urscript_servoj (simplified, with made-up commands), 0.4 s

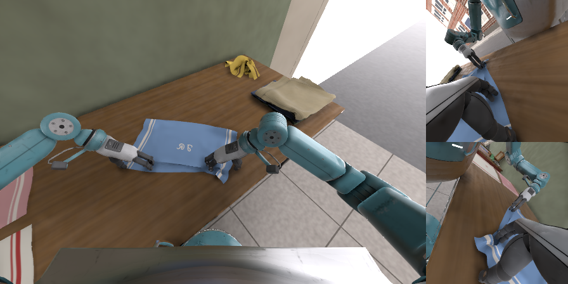R joints 47 31 -52 119 66 -76 -24, 384 -39 815, 0 2 -100, 2 100 2, 73, tips 15 3 124, 21 91 126, 4 92 126. L joints 29 63 -27 113 97 -75 -62, 389 271 815, 0 -1 -100, 1 100 -1, 77, tips 15 -1 124, 21 -97 124, 4 -90 125. Torso joints 235. Base. Head 0 55. Camera 170 0 1278, 57 0 -82, 0 -100 0
right: servoj([0.8165, 0.5407, -0.9034, 2.0693, 1.1502, -1.3351, -0.4201])
right: rq_move(61)
right: set_thumb([0.015, 0.003, 0.124])
right: set_index([0.021, 0.091, 0.126])
right: set_middle([0.004, 0.092, 0.126])
left: servoj([0.5093, 1.1074, -0.4688, 1.9731, 1.6900, -1.3079, -1.0739])
left: rq_move(50)
left: set_thumb([0.015, -0.001, 0.124])
left: set_index([0.021, -0.097, 0.124])
left: set_middle([0.004, -0.090, 0.125])
set_torso([0.235])
set_base([0.000, 0.000, 0.0000])
set_head([-0.0013, 0.9596])

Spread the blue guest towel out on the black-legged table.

right: servoj([0.8122, 0.5583, -0.8991, 2.0719, 1.1580, -1.3396, -0.4272])
right: rq_move(68)
right: set_thumb([0.015, 0.003, 0.125])
right: set_middle([0.004, 0.086, 0.126])
left: servoj([0.5016, 1.1161, -0.4634, 1.9601, 1.6992, -1.3099, -1.0931])
left: rq_move(54)
left: set_thumb([0.015, -0.002, 0.125])
left: set_index([0.022, -0.090, 0.125])
left: set_middle([0.004, -0.092, 0.125])
set_base([0.000, 0.000, -0.0001])
